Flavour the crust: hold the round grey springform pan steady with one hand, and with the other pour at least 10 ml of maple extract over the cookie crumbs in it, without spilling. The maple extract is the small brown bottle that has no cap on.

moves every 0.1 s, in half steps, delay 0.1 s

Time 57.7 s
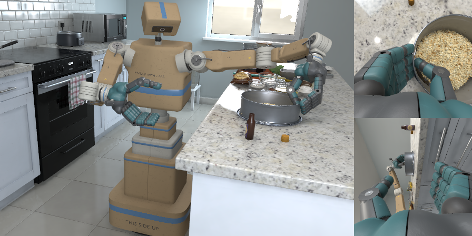C518 R480590579599509485492600501111t500430681i543567684m514567684r486567684l457567684e411606670 L625584575471583452413499550000t500516680i543493684m514493684r486493684l457493684e611554680

L495498511498502500500
hold
R498492508
R496492507 Lt500482491i500508496m500506497r500507497
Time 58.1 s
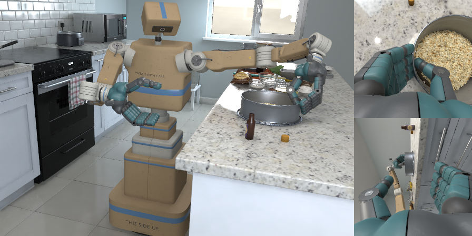C518 R480590579599509485492600501111t500430681i543567684m514567684r486567684l457567684e411606670 L625584575471582451413499550000t500515680i543493684m514493684r486493684l457493684e611554681

hold
R499496506
hold
hold
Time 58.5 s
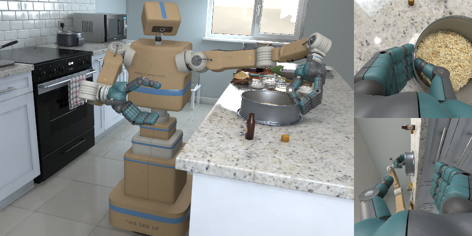C518 R480590580599509485492600501111t500430681i543567684m514567684r486567684l457567684e411606670 L625584575471582451413499550000t500515680i543493683m514493684r486493683l457493683e611554680

hold
Lt500490496i500504498m500504498r500504498l500504498
Lt500499500i500501500m500501500r500501500l500501500
Lt500501500i500499500m500499500r500499500l500499500
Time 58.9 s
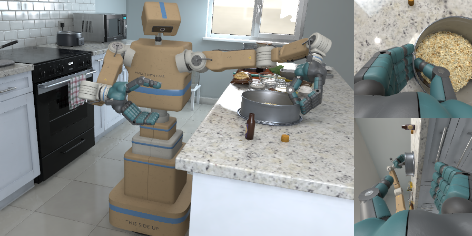C518 R480590580599509485492600501111t500430681i543567684m514567684r486567684l457567684e411606670 L625584575471582451414499550000t500515680i543493684m514493684r486493684l457493683e611554681

L498498510t500502500i500498500m500498500r500498500l500498500
L496498509i500498500m500498500r500498500l500498500
Lt500502500i500497500m500497500r500497500l500497500
Lt500508500i500490500m500488500r500490500l500490500
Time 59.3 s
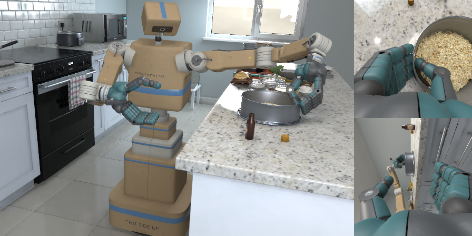C518 R480590580599509485492600501111t500430681i543567684m514567684r486567684l457567684e411606670 L625584575471582452414499551001t500518680i543490684m514490684r486490684l457490684e611554680

Lt500514500i500485500m500484500r500485500l500485500
Lm500487500
Lt500507500i500491500m500491500r500491500l500491500
hold
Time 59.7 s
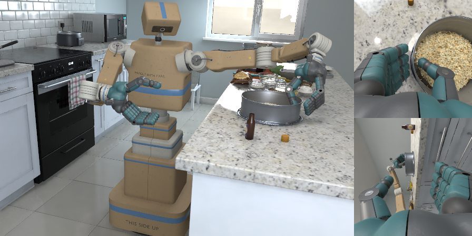C518 R480590580599509485492600501111t500430681i543567684m514567684r486567684l457567684e411606670 L625584575470582452414499551026t500528680i543477684m514477684r486477684l457477684e611554680

hold
hold
hold
L498496510
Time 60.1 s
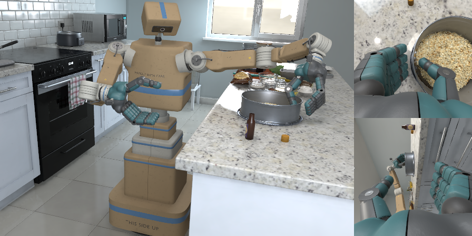C518 R480590580599509485492600501111t500430681i543567684m514567684r486567684l457567684e411606670 L625584575470582452414499551030t500530680i543474684m514474684r486474684l457474684e611554680

L497490512
L499482514
L500468518
L501452521
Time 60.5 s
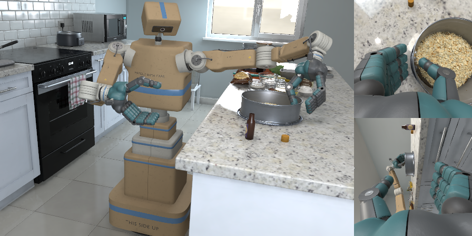C518 R480590580599509485492600501111t500430681i543567684m514567684r486567684l457567684e411606670 L625582575470582452414499551030t500530680i543473684m514473684r486473684l457473684e611554680

L500436525
L496428526
L492424525
L490428522498500500500
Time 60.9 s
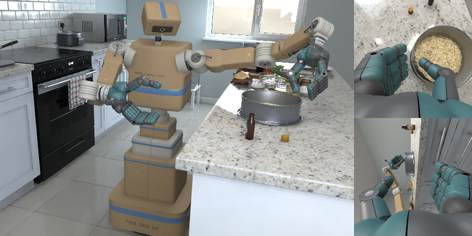C518 R480590580599509485492600501111t500430681i543567684m514567684r486567684l457567684e411606670 L626567579471582451414499551030t500530680i543473684m514473684r486473684l457473684e609551677

L488436518
R499496504 L488448516
L489466512
L491482510
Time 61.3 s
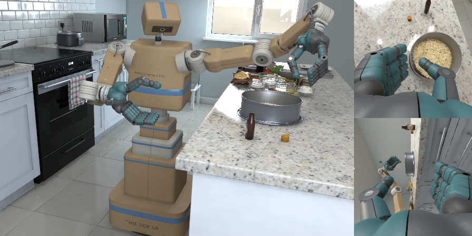C518 R480590579599509485492600501111t500430681i543567684m514567684r486567684l457567684e411606670 L624554581471582451414500551030t500530680i543473684m514473684r486473684l457473684e605547671

hold
hold
hold
L497498505
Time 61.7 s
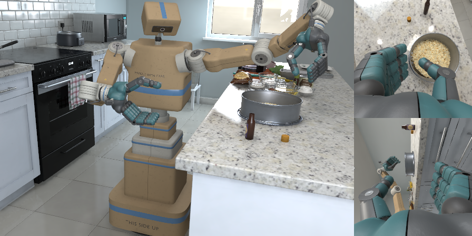C518 R480590579599509485492600501111t500430681i543567684m514567684r486567684l457567684e411606670 L624553582471582451414500551030t500530680i543473684m514473684r486473684l457473684e604546670

hold
hold
hold
hold
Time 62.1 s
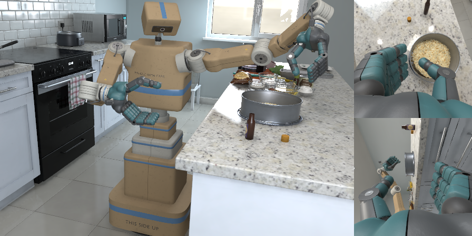C518 R480590579599509485492600501111t500430681i543567684m514567684r486567684l457567684e411606670 L624553581471582451414500551030t500530680i543473684m514473684r486473684l457473684e604546670

hold
hold
hold
hold
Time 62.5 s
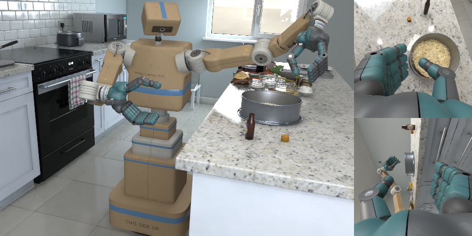C518 R480590579599509485492600501111t500430681i543567684m514567684r486567684l457567684e411606670 L624553581471582451414500551030t500530680i543473684m514473684r486473684l457473684e604546670

hold
hold
hold
hold
